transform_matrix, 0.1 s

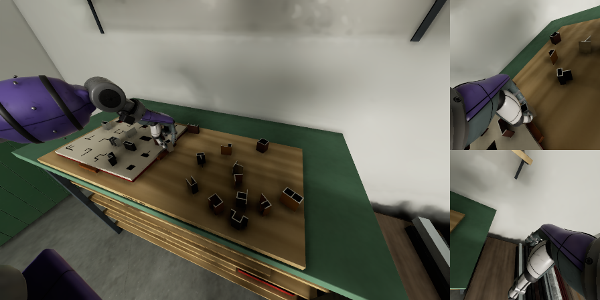R 369 -340 365, 0 0 -100, 97 -26 0, 96, tips 15 -12 123, 21 106 124, 4 106 125, -13 107 122. L 468 408 70, 0 -1 -100, -97 25 0, 6, tips 15 -32 124, 16 -62 126, 7 -44 70, -10 -40 62. Base. Head 27 40. Camera 184 39 392, 68 35 -64, 45 -89 0
right matrix: 0.257 0.966 0.003 0.369 0.966 -0.257 0.002 -0.340 0.003 0.003 -1.000 0.365; gripper: 0.096; thumb: 0.015 -0.012 0.123; index: 0.021 0.106 0.124; middle: 0.004 0.106 0.125; ring: -0.013 0.107 0.122
left matrix: -0.253 -0.968 -0.002 0.468 -0.967 0.253 -0.006 0.408 0.006 0.001 -1.000 0.070; gripper: 0.006; thumb: 0.015 -0.032 0.124; index: 0.016 -0.062 0.126; middle: 0.007 -0.044 0.070; ring: -0.010 -0.040 0.062
base: 0.000 0.000 0.000
head: 0.472 0.699

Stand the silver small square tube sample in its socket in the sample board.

left matrix: -0.253 -0.967 -0.003 0.468 -0.967 0.253 -0.005 0.408 0.006 0.002 -1.000 0.102; gripper: 0.000; thumb: 0.015 -0.038 0.123; index: 0.017 -0.056 0.124; middle: 0.007 -0.044 0.067; ring: -0.010 -0.041 0.059
head: 0.471 0.698
